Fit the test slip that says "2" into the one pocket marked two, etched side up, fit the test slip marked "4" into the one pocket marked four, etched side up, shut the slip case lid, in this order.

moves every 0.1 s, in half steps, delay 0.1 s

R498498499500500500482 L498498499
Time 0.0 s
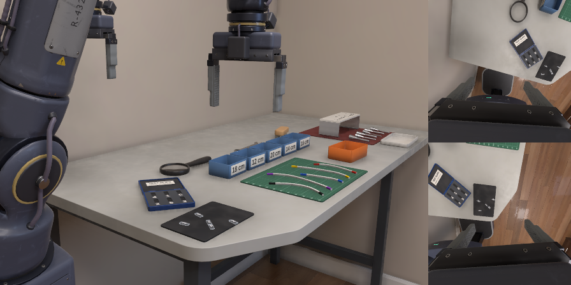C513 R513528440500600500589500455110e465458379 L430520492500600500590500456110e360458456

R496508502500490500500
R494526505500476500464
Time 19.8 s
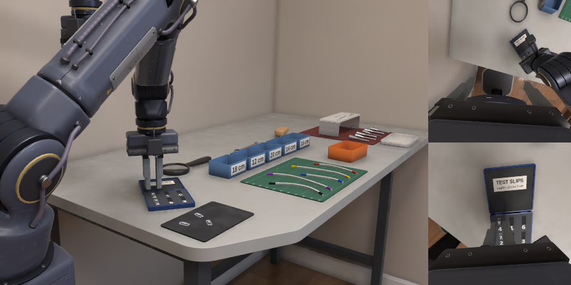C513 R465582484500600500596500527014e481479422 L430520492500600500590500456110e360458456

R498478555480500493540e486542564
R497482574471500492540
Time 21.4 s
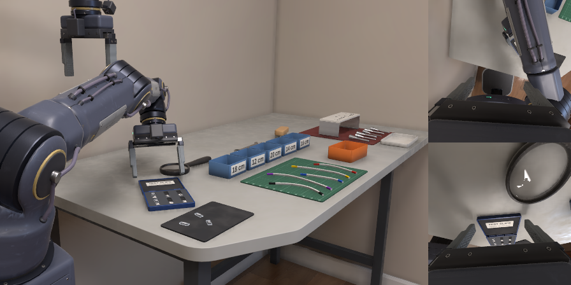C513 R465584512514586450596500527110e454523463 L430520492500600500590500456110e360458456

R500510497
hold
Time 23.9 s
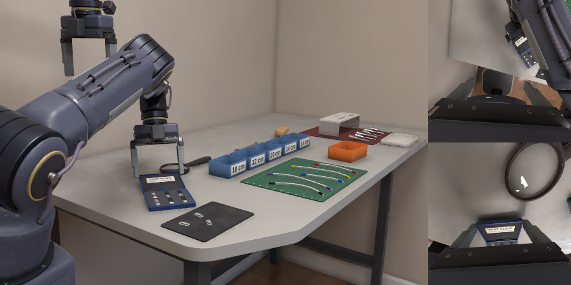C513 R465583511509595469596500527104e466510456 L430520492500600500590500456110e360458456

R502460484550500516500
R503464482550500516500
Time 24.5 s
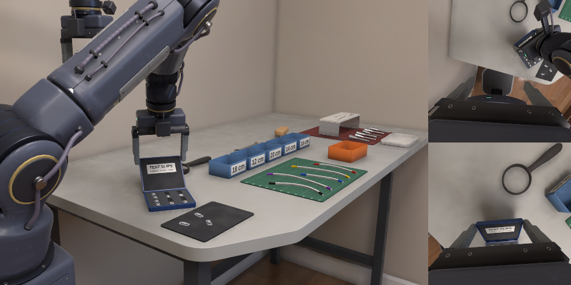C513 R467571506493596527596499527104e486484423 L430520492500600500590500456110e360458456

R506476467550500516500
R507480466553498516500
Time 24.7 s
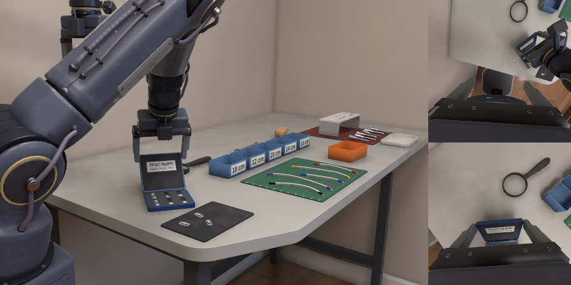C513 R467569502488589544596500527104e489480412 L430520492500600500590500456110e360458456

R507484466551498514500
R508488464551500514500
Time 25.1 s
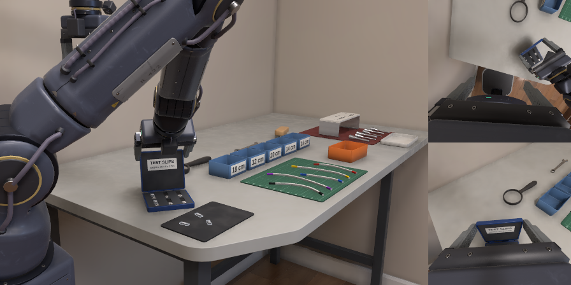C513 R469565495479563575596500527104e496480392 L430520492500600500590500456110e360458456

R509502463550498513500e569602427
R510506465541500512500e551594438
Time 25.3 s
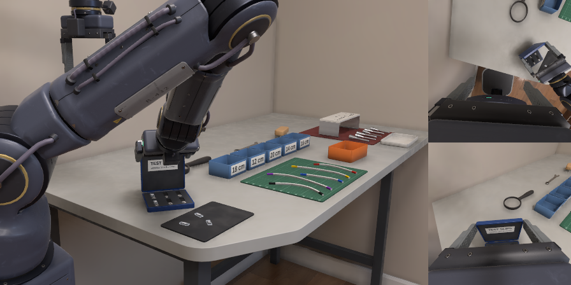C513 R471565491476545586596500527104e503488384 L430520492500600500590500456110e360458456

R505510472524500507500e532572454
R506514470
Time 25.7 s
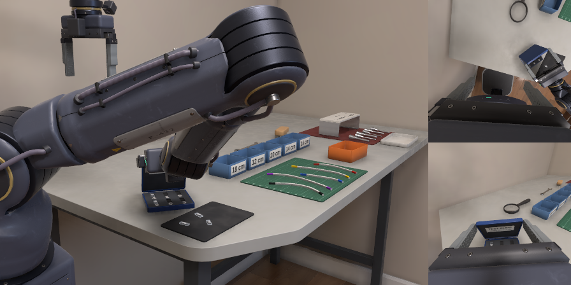C513 R473566484475529592596500526104e511503371 L430520492500600500590500456110e360458456

R512534459468498490500
R512538459460498487500
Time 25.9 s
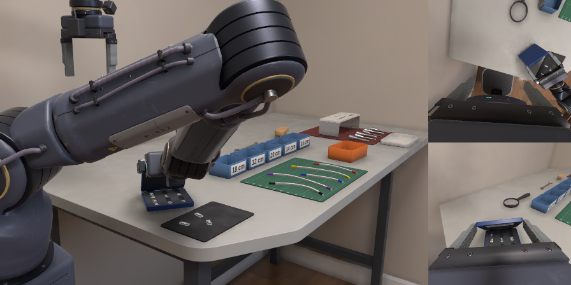C513 R474569479475538589596501527104e509502368 L430520492500600500590500456110e360458456

R512540462459500485500
R510536468460502487500
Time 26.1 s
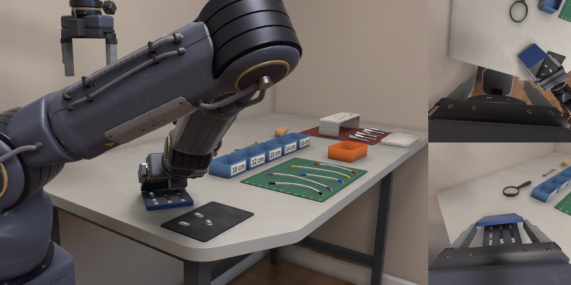C513 R475573475476551582596500527104e507499366 L430520492500600500590500456110e360458456

R509532474462502488500
R504522483467500488500
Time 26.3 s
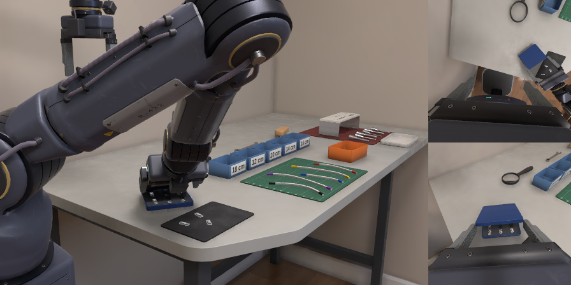C513 R476577472479564574596500527104e505493368 L430520492500600500590500456110e360458456

R501510491474500491510
R501502496486500495500
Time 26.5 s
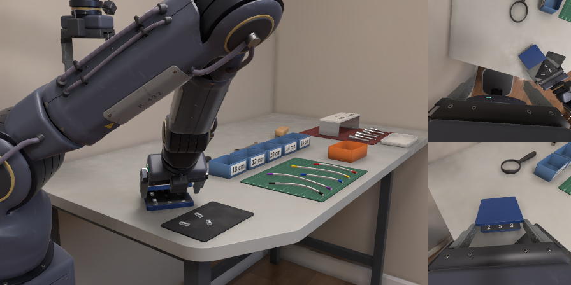C513 R476580470481572566596500527104e503489371 L430520492500600500590500456110e360458456

hold
R498498499498500499500
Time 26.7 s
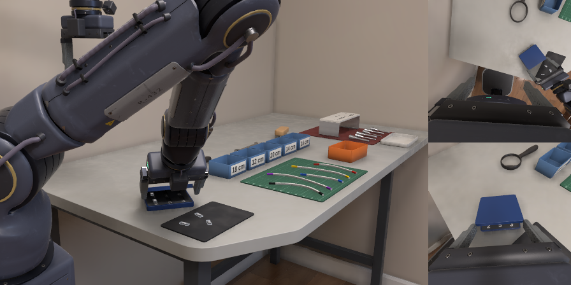C513 R476580470482575564596500527104e502487373 L430520492500600500590500456110e360458456

R498498499
hold
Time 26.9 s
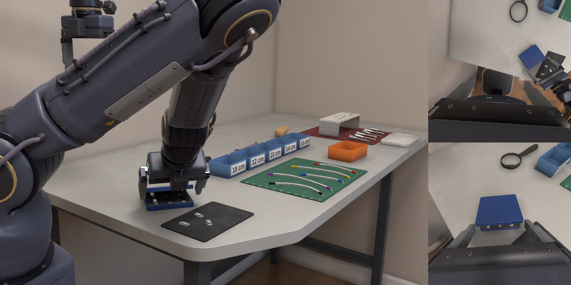C513 R477580470482576563596500527110e502487373 L430520492500600500590500456110e360458456

R498498499498500499500
R500486500485500494500
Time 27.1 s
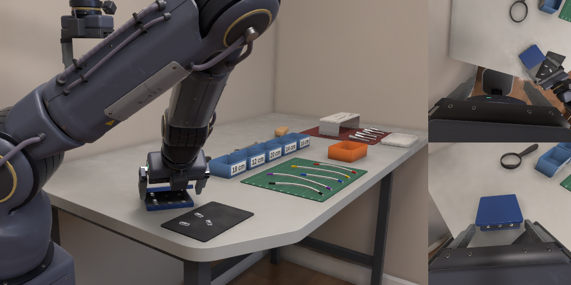C513 R477580470482576563596500527110e502487373 L430520492500600500590500456110e360458456

R500472500468500490500
R496470509455500487500
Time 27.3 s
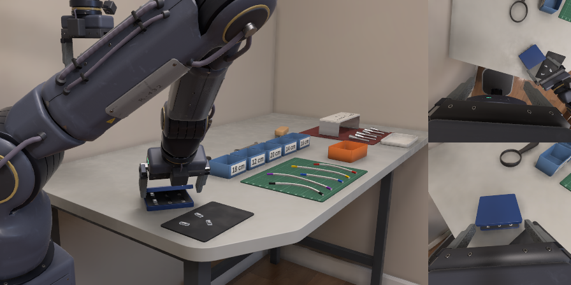C513 R477578470485581557596500527110e501486374 L430520492500600500590500456110e360458456

R490474520452500485466
R490482520465500490500
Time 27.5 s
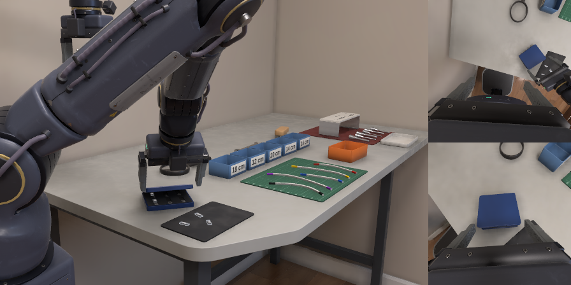C513 R476575471488590541596500527110e499483379 L430520492500600500590500456110e360458456

R494492508486500495500
hold
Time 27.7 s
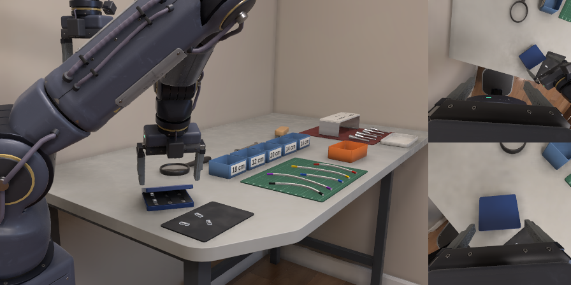C513 R476573474491594531596500527105e498482387 L430520492500600500590500456110e360458456

hold
hold
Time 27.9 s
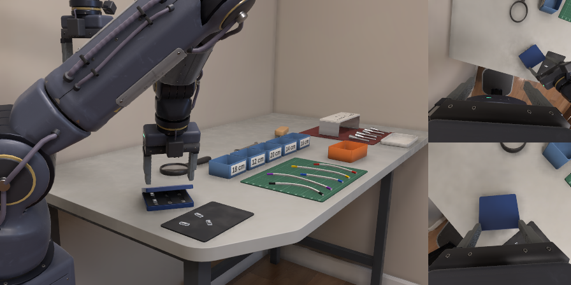C513 R476573473491595531596500527077e498482388 L430520492500600500590500456110e360458456

R498500499498500499500
R498512499485500497500
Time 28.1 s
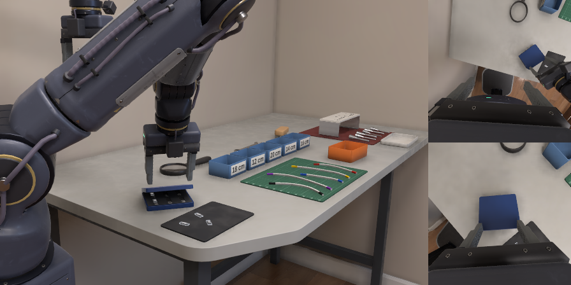C513 R476573473492595531596500527076e498482388 L430520492500600500590500456110e360458456

R498524499467500491500e510524566
R497532500459500488500
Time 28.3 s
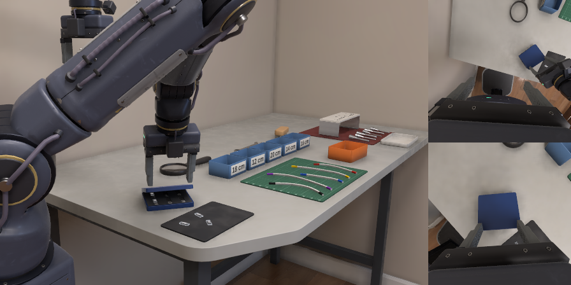C513 R476575473493597524596500527076e498483390 L430519491500600500590500456110e360458456

R497532500462500488500
R498524499477500491500
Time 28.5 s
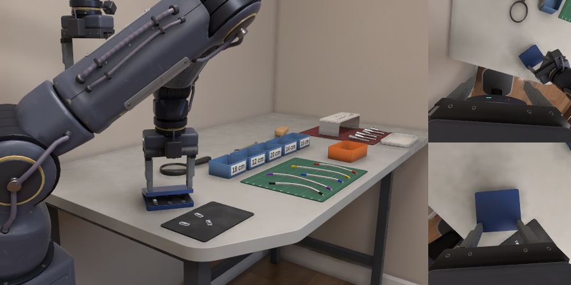C513 R476579473497600508596500527076e499486399 L430520492500600500590500456110e360458456

R498516499
R500510497
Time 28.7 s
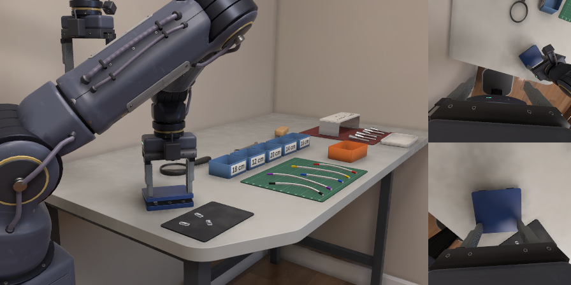C513 R476582473500600501596500527076e499488406 L430520492500600500590500456110e360458456

R498506499
R498504499
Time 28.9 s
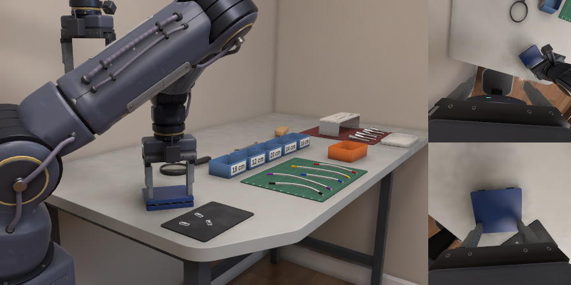C513 R476583473500600502596500527076e499489406 L430520492500600500590500456110e360458456

R498502499
R498502499
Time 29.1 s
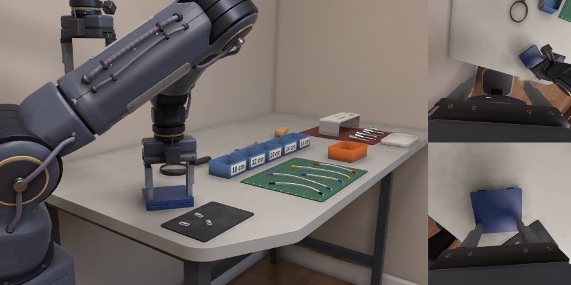C513 R476583473500600502596500527076e499489407 L430520492500600500590500456110e360458456

R498502499
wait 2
R498486499500500500534
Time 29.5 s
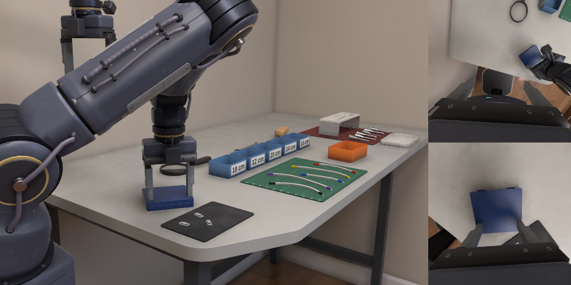C513 R476583473500600502596500527076e499489407 L430520492500600500590500456110e360458456

R497468498
R495444494
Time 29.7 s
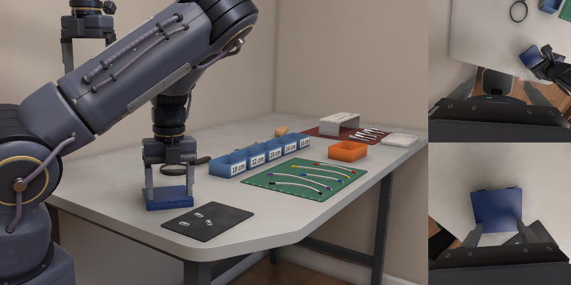C513 R476583473499600501596500527076e499489406 L430520492500600500590500456110e360458456

R493426490e485468470
R491420481e482466463
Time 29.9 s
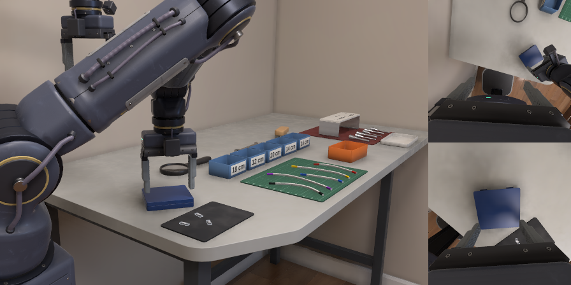C513 R475579473500600501596500527087e498486404 L430520492500600500590500456110e360458456

R487420476e478462462
R486428475e475464463
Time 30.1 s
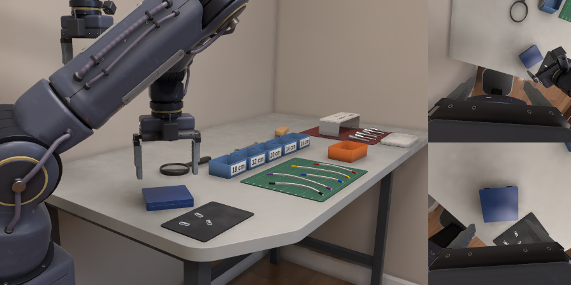C513 R475568471500600502596500527110e496482400 L430520492500600500590500456110e360458456

R486442475e477470467
R490460480e485480477
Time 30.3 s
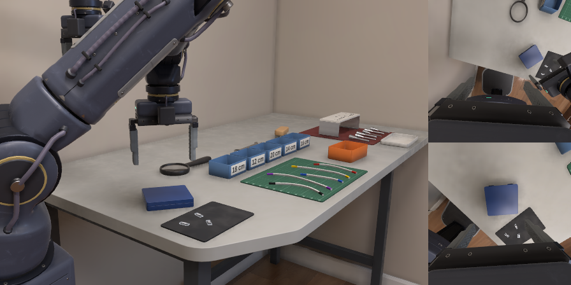C513 R473560468500600502596500527110e493477395 L430520492500600500590500456110e360458456

R492472487
R495486494
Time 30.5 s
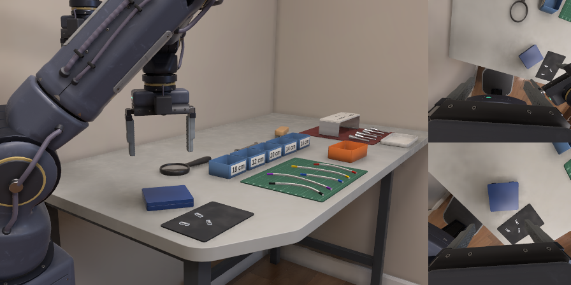C513 R472555466500600502596500527110e491475392 L430519492500600500590500456110e360458456

hold
hold
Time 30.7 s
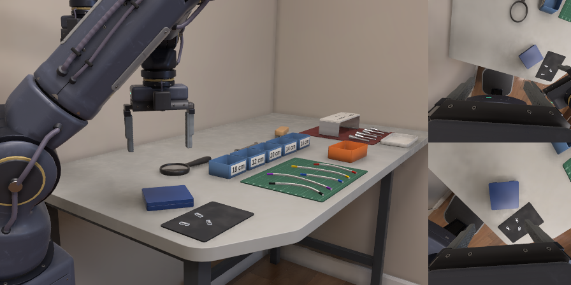C513 R472554466500600502596500527110e490474391 L430520492500600500590500456110e360458456

hold
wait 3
R499500502
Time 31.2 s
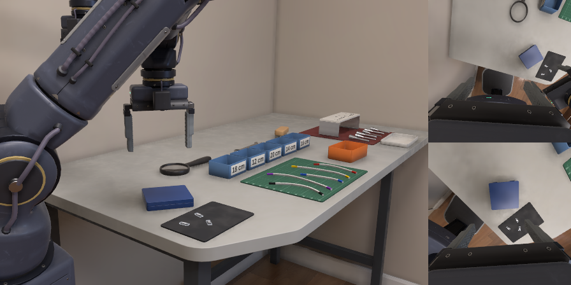C513 R472554466499600502596500527110e490474391 L430520492500600500590500456110e360458456

hold
R498498499
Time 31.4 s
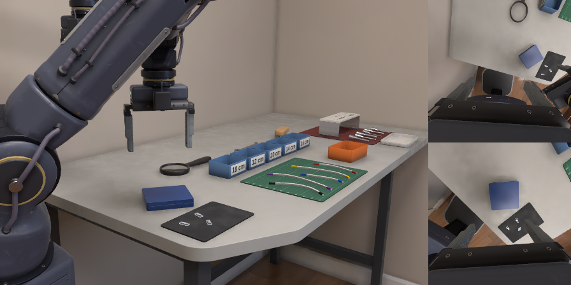C513 R472554466499600502596500527110e490474392 L430520492500600500590500456110e360458456

hold
hold
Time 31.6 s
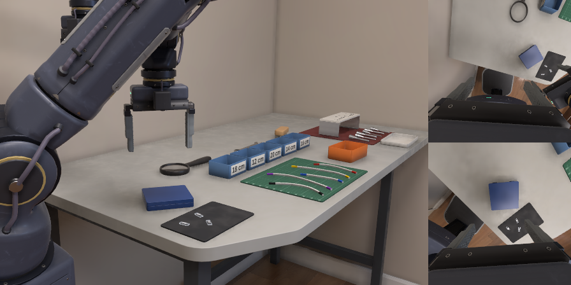C513 R472554466499600502596500527110e490474392 L430520492500600500590500456110e360458456

hold
hold
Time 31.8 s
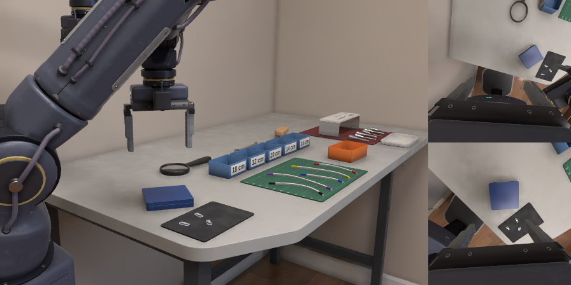C513 R472554466499600502596500527110e490474392 L430520492500600500590500456110e360458456

hold
hold
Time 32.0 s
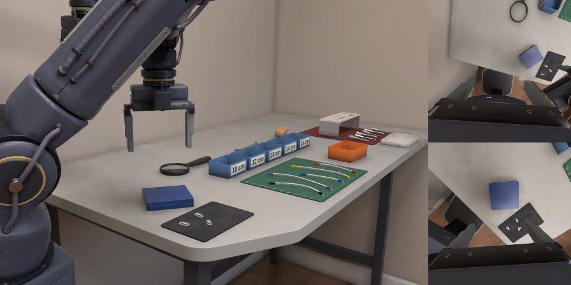C513 R472554466499600502596500527110e490474392 L430520492500600500590500456110e360458456

hold
hold
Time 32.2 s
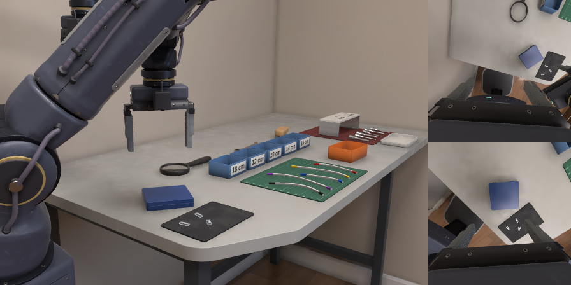C513 R472554466499600502596500527110e490474392 L430520492500600500590500456110e360458456

hold
hold
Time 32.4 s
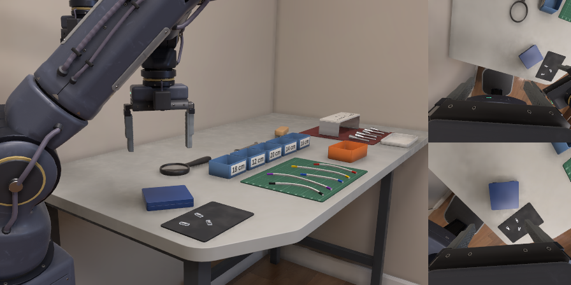C513 R472554466499600502596500527110e490474392 L430520492500600500590500456110e360458456

done
